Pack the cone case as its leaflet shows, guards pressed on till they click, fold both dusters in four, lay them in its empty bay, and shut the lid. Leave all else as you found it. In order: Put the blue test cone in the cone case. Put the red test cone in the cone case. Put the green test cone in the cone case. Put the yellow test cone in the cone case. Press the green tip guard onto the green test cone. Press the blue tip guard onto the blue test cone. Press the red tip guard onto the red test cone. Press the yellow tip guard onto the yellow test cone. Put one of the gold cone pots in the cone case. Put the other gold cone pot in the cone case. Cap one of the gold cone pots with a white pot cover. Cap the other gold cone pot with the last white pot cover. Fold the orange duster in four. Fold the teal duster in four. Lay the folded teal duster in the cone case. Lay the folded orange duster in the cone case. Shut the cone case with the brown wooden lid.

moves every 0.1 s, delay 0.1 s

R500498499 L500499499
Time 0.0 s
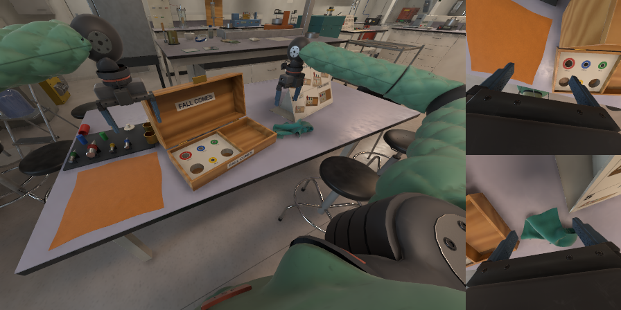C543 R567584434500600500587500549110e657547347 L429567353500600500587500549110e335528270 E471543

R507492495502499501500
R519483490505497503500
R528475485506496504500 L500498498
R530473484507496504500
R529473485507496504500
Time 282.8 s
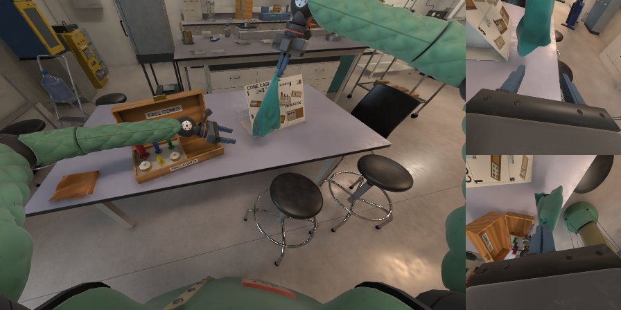C546 R546558413480598494581513442002e650530333 L503617391591537518520499402070e344577319 E500546

R500499499504482501500
R500499499504482501500
R500499499503482501500
R500498498503482501500
R500498499504482501500
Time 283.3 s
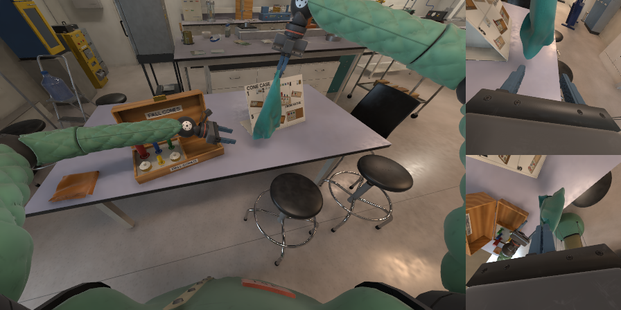C546 R546558413480598494594517472002e649533334 L503617391591537518520499402070e344577320 E500546

R500498499504482501500e496504504
R500499499504482501500
R500498498504482501500
R500498498504482501500
R500499499503482501500
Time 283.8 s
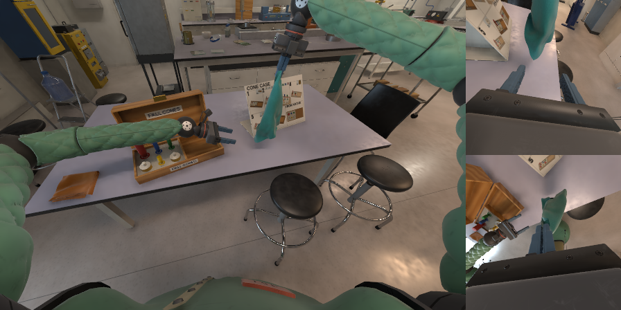C546 R546558413480598495598520505002e649534334 L503617391591537518520499402070e344577320 E500546

R500499499503482501500
R500498499504482501500e495505505
R500498499504482501500
R500498498504482501500
R500499498504482501500
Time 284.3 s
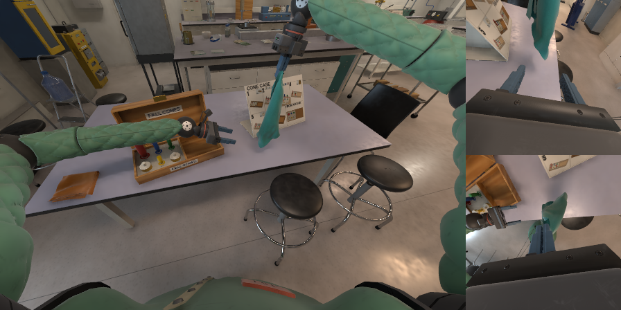C546 R547558413480598494591520536002e649536335 L503617391591537518520499402070e344577319 E500546

R500499499504482501500e494503505
R500499499503483501500
R500498499503485501500
R500498499502488501500 L500497499501500500500
hold
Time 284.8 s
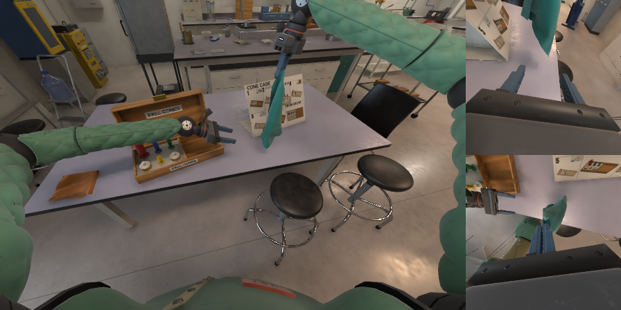C546 R547557413480598494576519562002e649537335 L503617391591537518520499402070e344576319 E500546

R500498498501498500500
hold
hold
R500499499
hold
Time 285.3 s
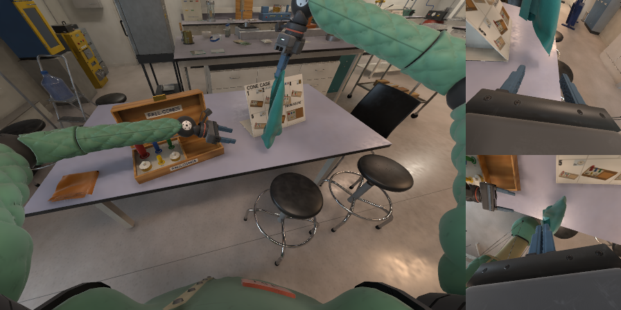C546 R547557413480598495573519565002e649537335 L503616391591537518520500402070e344576319 E500546

hold
hold
hold
hold
hold
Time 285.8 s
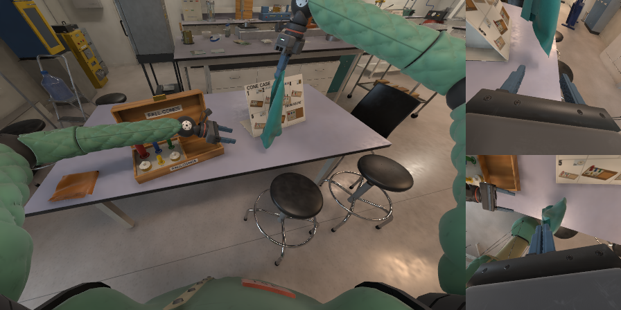C546 R547558413480598494574519565002e649537335 L503617391591537518520500402070e344576319 E500546

hold
hold
L506497505500501500496
L512496513500501499490
L519494521500502498500e524519518
L522494524500503498492e528519521
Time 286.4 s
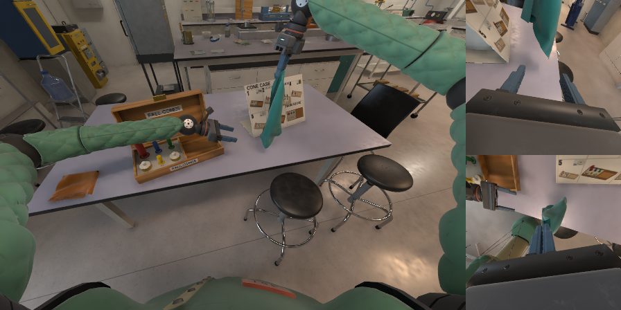C546 R547558413480598495574519565002e649537335 L506616395592536517518500402060e348579323 E500546

L524492527501503498500
L524492527501502498494
L524491526501502497500
L523492526501503497496e533519519
L519493522e530515517
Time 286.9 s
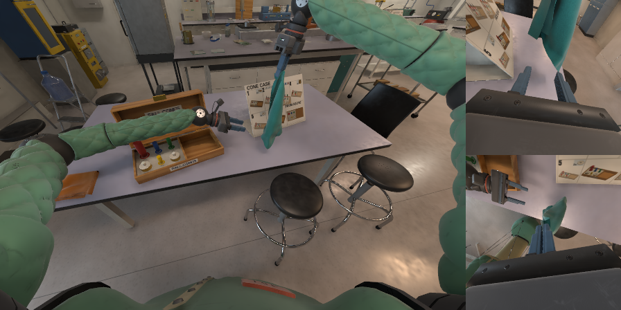C546 R547558413480598494574519565002e649537335 L518613409594532512513500401044e363587333 E500546

L515494517500501499500e525513513
L508496509e517511508
L503497503500500499500e510508504
hold
hold
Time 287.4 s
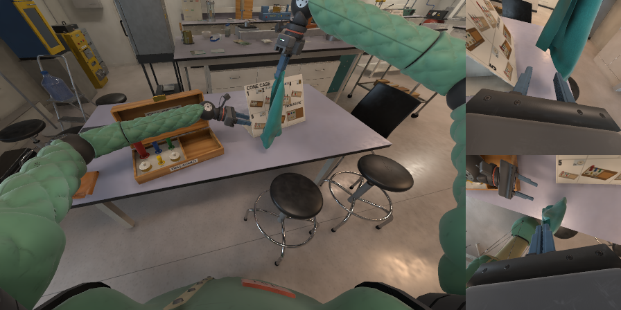C546 R547558413480598494574519565002e649537335 L523612416595531510511500401044e368590336 E500546

hold
L499498499
L498498499
hold
hold
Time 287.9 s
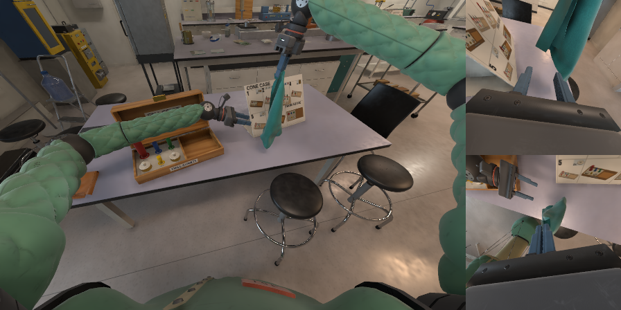C546 R547558413480598494574519565002e649537335 L523611416595531511511500401044e368589336 E500546

hold
L499498499
L500498499
L508498502501497497500
L519497505502494493500
L526498507502492491500
L527499507501492491500e524525505
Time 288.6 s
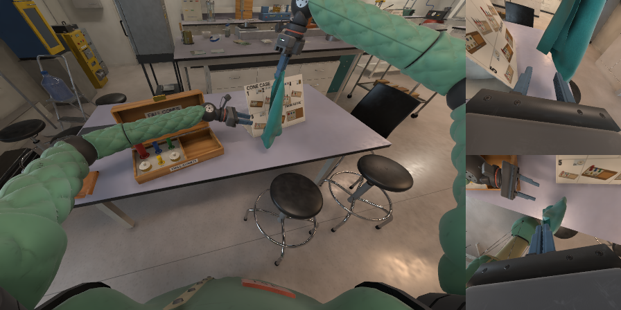C546 R547558413480598494574519565002e649537335 L528611418596525516516500401044e372594337 E500546

L524498506501494493500e522518506
L519498503e520511507
L516498502
L515499501
L515500501
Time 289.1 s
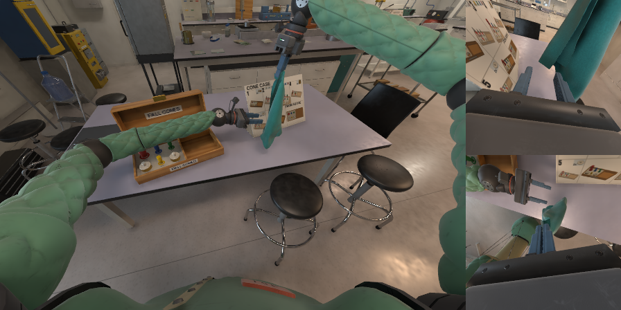C546 R547558413480598494574519565002e649537335 L539611421596517522523500403044e379597341 E500546

L515499501
L510498501
hold
hold
hold
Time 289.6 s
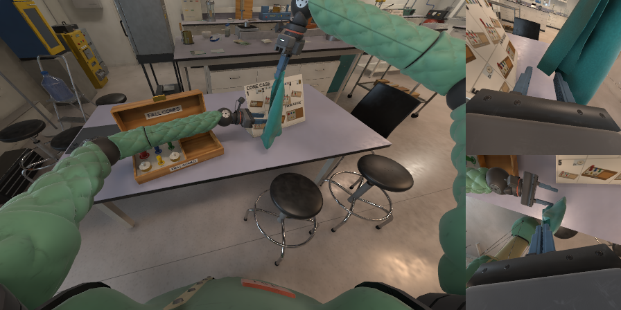C546 R546558413480598494574519565002e648537335 L544612421596517522523500403044e383597342 E500546

hold
L504498498
L508498498
L511498499
L511498501
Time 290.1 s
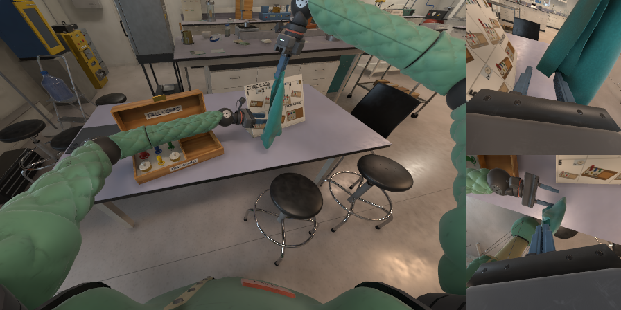C546 R546558413480598494574519565002e649537335 L546612421596517522523500403044e385597344 E500546

L511499501
L510499502
L511498502e516504506
L510498501
L506498500
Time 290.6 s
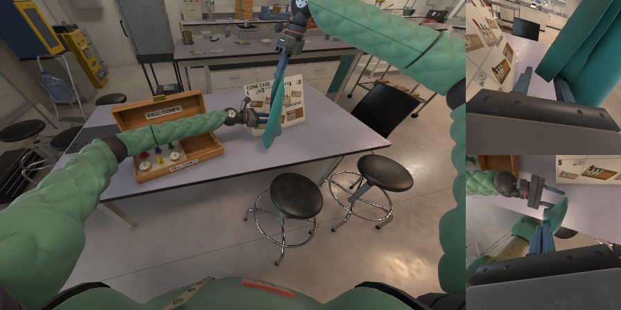C546 R546558413480598494574519565002e649537335 L552612423596517522523500403044e390595347 E500546

hold
hold
hold
hold
L500498499
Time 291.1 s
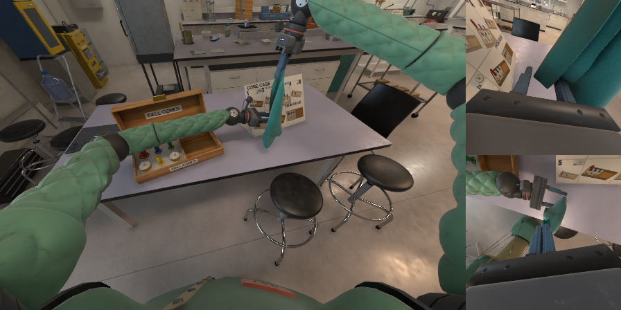C546 R546558413480598494574519565002e648537335 L553612423596517522523500403044e391595347 E500546

hold
hold
hold
hold
hold
